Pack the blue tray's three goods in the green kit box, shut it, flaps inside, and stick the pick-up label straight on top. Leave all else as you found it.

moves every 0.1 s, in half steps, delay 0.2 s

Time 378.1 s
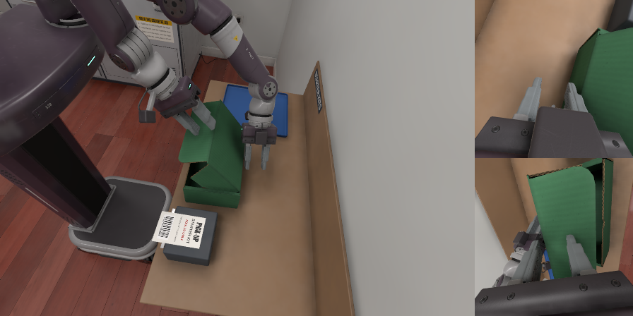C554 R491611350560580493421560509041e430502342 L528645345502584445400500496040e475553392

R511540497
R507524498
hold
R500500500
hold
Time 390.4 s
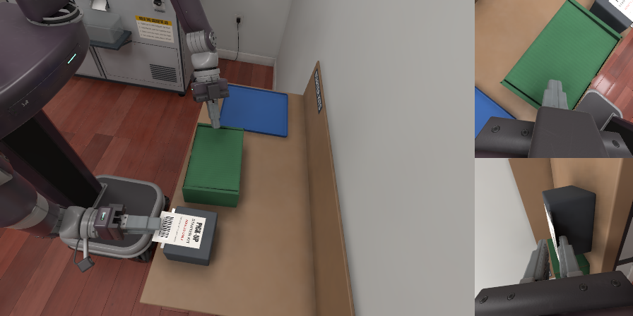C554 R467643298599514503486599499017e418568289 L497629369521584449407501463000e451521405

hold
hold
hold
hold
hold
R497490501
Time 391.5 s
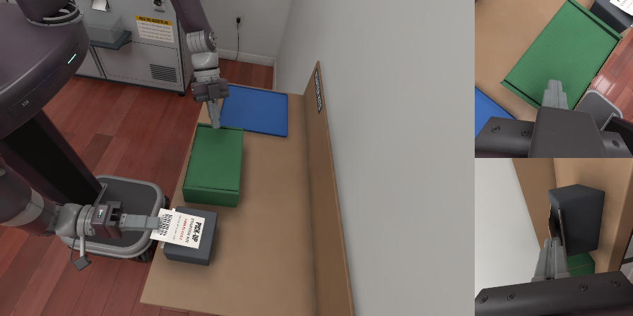C554 R467638298599514503486599500000e418563289 L497629369521584449407501463000e451521405

R517428518
R535444539
R553462562501498498500
R561474575
R555484588499498497500
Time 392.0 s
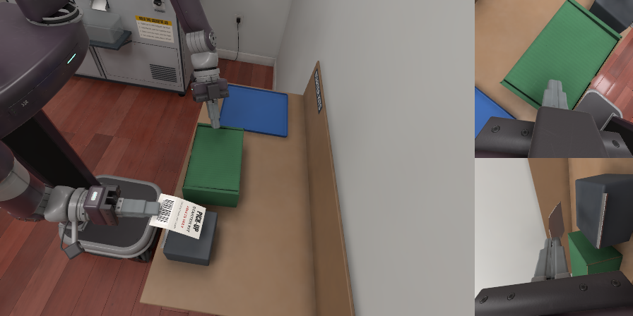C554 R471622301599515503485599499000e421546295 L497629369521584449407501463000e451521405

R540494602498496499500
R528500611
R521504614500496500500
R518506616
R517506613500496500500
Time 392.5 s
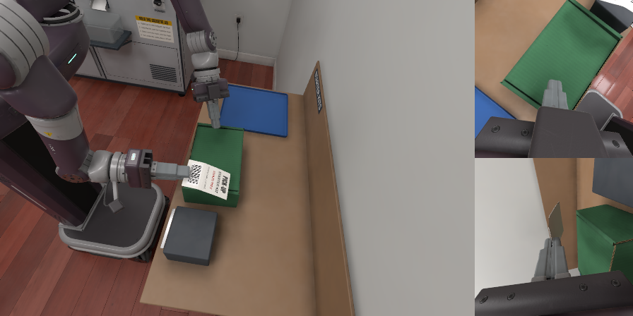C554 R484619325599514506486599499000e429543322 L497629369521584449407501463000e451521405

R513514595
R508524564
R504536533
R498548512
R496548501
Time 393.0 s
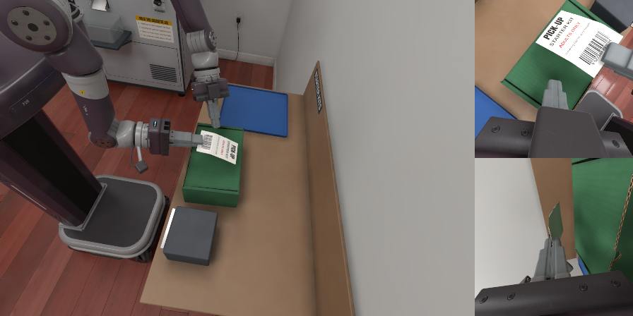C554 R489623351599514507486599499000e427547345 L497629370521584449407501463000e451521405

R492538499
R490528499
R487524500
R488518498
hold
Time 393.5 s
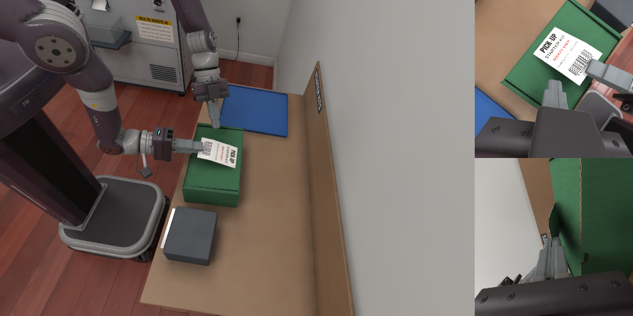C554 R489634353599514508486599499000e428557348 L497629369521584449407501463000e451521405

R498500499
hold
hold
L514504477
L528510454
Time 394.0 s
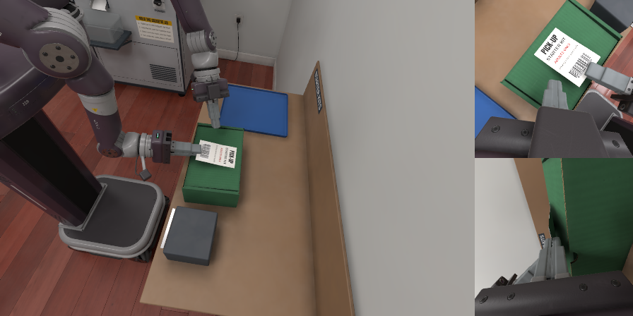C554 R487636353599514508486599499000e427560348 L497629369521584449407501463000e451521405

L540514437500498500500
L543516434
L543516434500498500500
L539514439500498500500
L530514455
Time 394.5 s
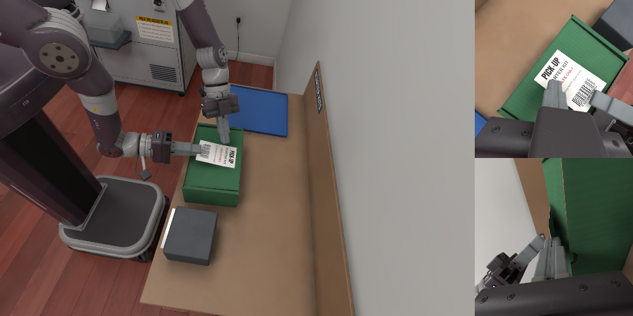C554 R487636353599514508486599499000e427560348 L506632356521584449407500462000e455526398

L518518472
L508522488
L503522497
L500514500
hold
